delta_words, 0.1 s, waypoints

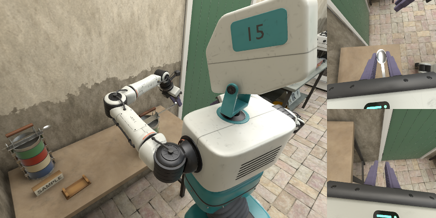R 352 678 1043, -30 75 59, 89 0 45, 22. L 97 603 939, 38 84 38, 70 1 -71, 29. Base. Camera 831, 1 57 82, 100 -2 0

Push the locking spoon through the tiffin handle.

R up 1 near 1 L left 21 near 21 tipaway 0 close 28 B500500500
